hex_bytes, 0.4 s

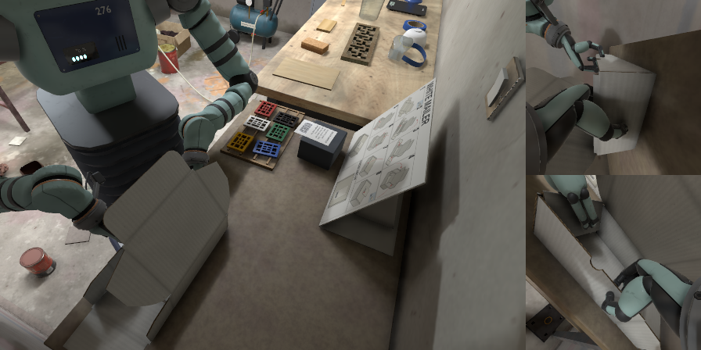R -253 619 319, -1 100 1, 94 2 -34, 0, tips 15 29 90, 17 41 90, 5 40 54. L -121 623 424, 45 77 -45, 55 16 82, 27, tips 13 -21 104, 17 -61 105, 4 -60 104. Base. Camera 665, 4 75 66, 100 -6 0

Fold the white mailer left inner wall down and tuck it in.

800800800800800800FFF8008008008008008008008008008118368096BF8017F8FD18067A27E480284E7F18008447F2800800800
